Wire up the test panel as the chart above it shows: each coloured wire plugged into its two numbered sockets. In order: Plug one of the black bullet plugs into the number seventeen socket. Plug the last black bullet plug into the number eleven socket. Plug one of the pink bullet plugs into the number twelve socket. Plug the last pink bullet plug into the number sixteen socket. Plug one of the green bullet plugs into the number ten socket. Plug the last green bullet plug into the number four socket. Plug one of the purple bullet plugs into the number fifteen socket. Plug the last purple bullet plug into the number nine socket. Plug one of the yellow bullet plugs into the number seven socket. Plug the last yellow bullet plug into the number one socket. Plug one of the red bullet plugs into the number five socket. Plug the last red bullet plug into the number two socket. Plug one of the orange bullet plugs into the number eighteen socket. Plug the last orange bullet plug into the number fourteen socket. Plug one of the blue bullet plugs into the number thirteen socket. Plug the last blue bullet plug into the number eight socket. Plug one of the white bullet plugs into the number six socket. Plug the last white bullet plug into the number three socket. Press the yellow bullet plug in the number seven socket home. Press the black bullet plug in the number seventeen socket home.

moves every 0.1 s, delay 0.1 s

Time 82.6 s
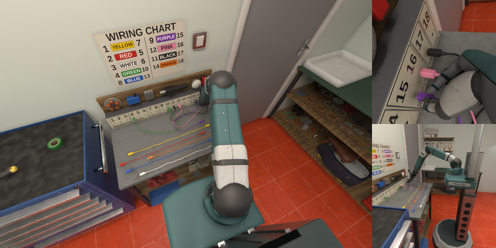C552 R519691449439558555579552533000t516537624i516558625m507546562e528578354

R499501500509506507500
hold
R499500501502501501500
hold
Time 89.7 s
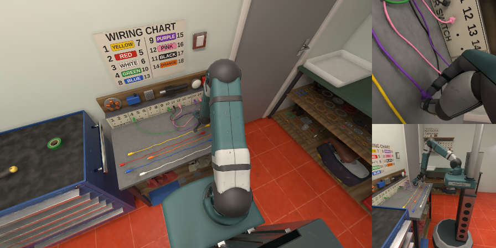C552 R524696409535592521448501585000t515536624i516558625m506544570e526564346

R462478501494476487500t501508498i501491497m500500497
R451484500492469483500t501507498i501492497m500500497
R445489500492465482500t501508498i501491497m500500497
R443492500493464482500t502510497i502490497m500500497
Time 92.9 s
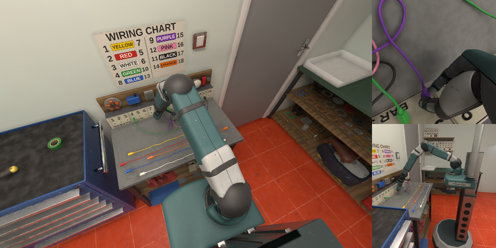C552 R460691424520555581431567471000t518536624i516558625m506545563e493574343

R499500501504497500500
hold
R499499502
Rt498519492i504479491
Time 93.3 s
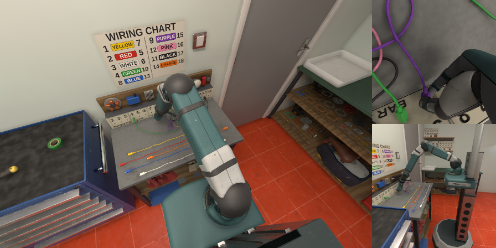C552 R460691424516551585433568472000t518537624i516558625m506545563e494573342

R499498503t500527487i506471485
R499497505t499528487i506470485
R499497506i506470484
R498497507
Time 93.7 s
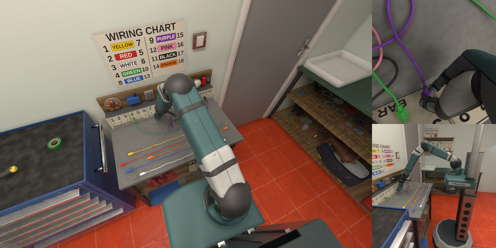C552 R460691424516551584433568472000t518538623i516558625m506545563e494573342

R497497509
R497496512
R495497516
R496500513500500500500
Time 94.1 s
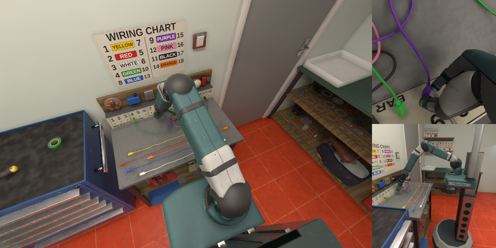C552 R459690427517551585433569472000t518537623i516557625m506545563e494573343

R497500509
Rt502529486i506470484
hold
hold
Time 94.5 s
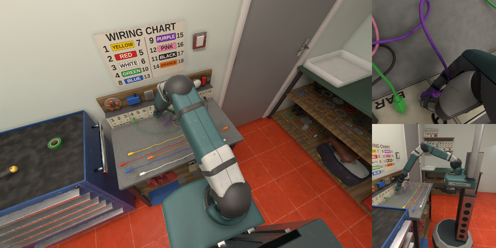C552 R458690429517551584433569472000t517538623i516556625m506545563e493575344

hold
R499499502
R500500499t502525489i505475488
R503499492t501521492i504478491
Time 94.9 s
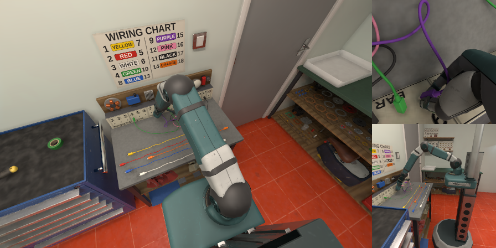C552 R458690428517551584433569472000t517537624i516557625m506545563e493575343

R507497485t501519493i504480492
R515494479500502502500t500512496i503486495m500500499
R523492477500506504500t499506498i501492497
R535493483500514508500t499508498i501491497
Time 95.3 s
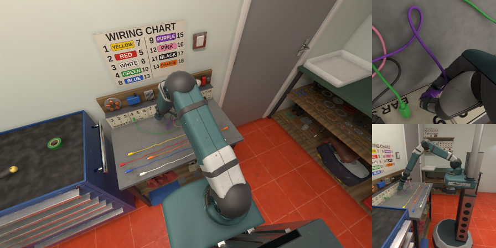C552 R464688420518551584430567475001t516536624i517557626m507545562e496568340

R544496492501520512500t500510497i501490496
R549499498501524515500t501511496i502489496
R550500501502525516500t501510497i501491497
R551500503502526516500t501511497i501490497m500500501
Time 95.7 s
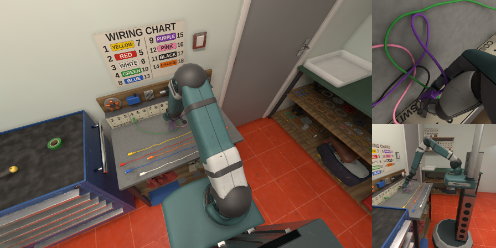C552 R483687418534555577414551502001t515535624i516557625m507545562e504563341

R551500504502526516500t501506498i501494498
R551501504503525517500t501507498i501493498
R551501504504525517500t501506498m500500501
R552502504504525517500t501507498m500500502
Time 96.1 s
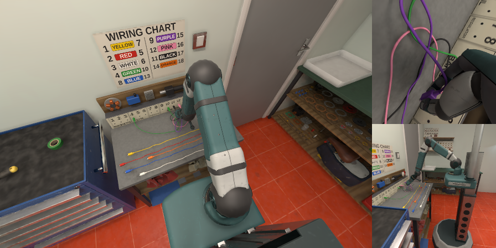C552 R502688418545561566411531532001t515535624i516558626m507545563e511563343

R552503504504525518500t501506498i501493498
R551507503505524518500t501507498
R546512501506522516500
R526521495504513510500t501508498i501491497
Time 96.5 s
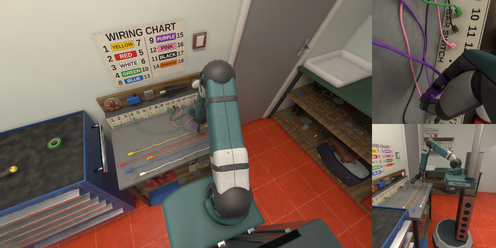C552 R522690419549569553423506563001t516535624i516558626m507545565e522565346

R504527489502504504500t501510498i502490497m500500499
R493523488500499500500t501508498i501492497
R492515490500498499500t501506498i501494498
R496507495
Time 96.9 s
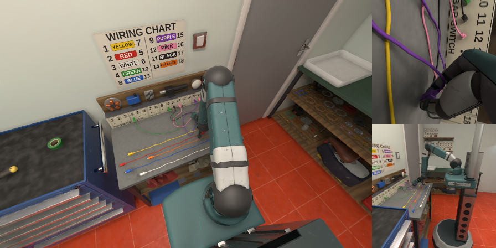C552 R525699415548571552427500568001t515535624i516557625m507545564e525572351

R498504498m500499501
hold
Rt501508498
Rt501509498i501492498
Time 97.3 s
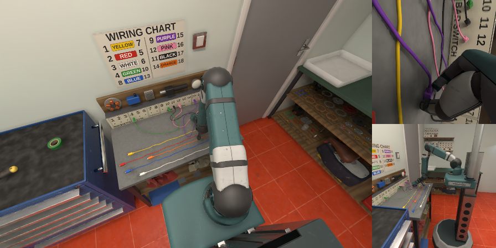C552 R524700414547571552426500567001t515535624i516557625m507544565e524574352

Rt501506498i501494498m500500499
Rt500501500i500499500m500500499
R500498500t500498500i500502500m500501500
R499492499499500501500t500496500i499504500m500500501
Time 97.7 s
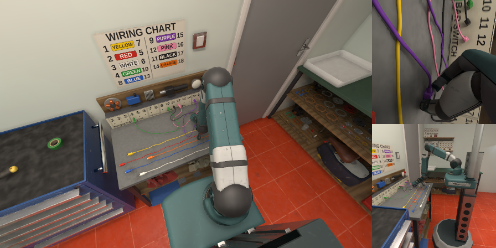C552 R524700414547571552426500567002t515534624i516558626m507544564e524574352

R496487497
R492485491498500502500i500503500
R490487489497500503500i500503500m500500502
R494492493
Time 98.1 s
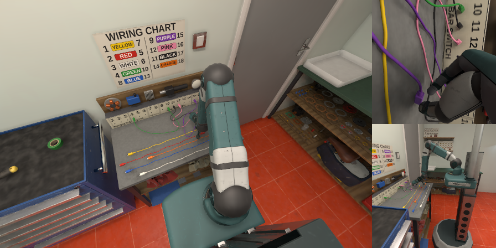C552 R521695412546573551426500567007t515531624i516561626m507544565e523569349

R498498498m500497505
Rm500498505
hold
R501501500
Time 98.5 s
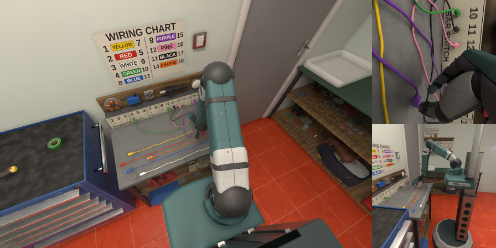C552 R520694410545574550426500567007t515531624i516563626m507542570e522567347

R504507501501500498500m500500502
R506512502502499498500
R504513502m499501502
R502510501
